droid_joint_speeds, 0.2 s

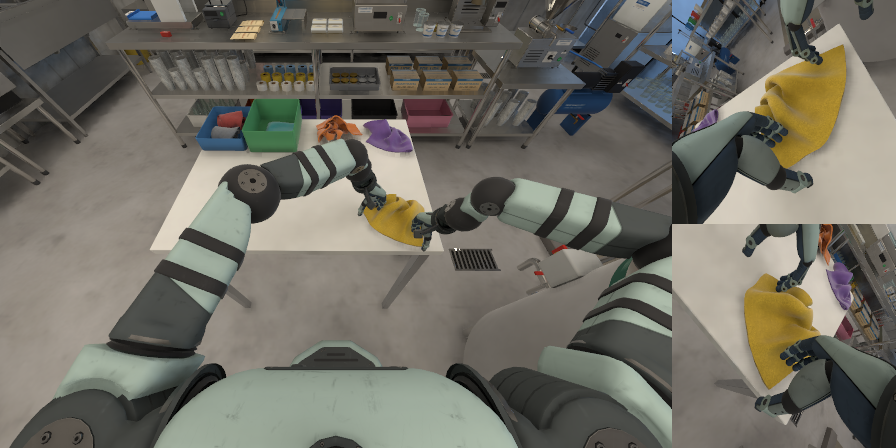R joints 104 58 69 119 63 18 -38, 455 -244 846, -21 -1 -98, 97 9 -21, 60, tips 13 3 104, 18 75 105, 3 76 105, -10 76 102. L joints 97 -10 66 50 48 -19 -78, 556 -108 849, -11 18 -98, -50 84 21, 59, tips 12 -3 105, 17 -75 105, 3 -75 105, -11 -76 102. Torso joints 690. Base. Head 0 56. Camera 126 -2 1411, 56 0 -83, 0 -100 0

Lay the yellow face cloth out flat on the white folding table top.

[0.01, -0.03, 0.01, -0.01, 0.01, -0.01, 0.02, 0.26, 0.000, 0.000, 0.000, 0.000, 0.000, 0.000, 0.000, 0.000, 0.000, 0.000, 0.000, 0.000, 0.01, 0.04, 0.01, 0.07, 0.00, 0.03, 0.01, 0.26, 0.000, 0.000, 0.000, 0.000, 0.000, 0.000, 0.000, 0.000, 0.000, 0.000, 0.000, 0.000, 0.000, 0.000, 0.000, 0.00, 0.00, 0.00]
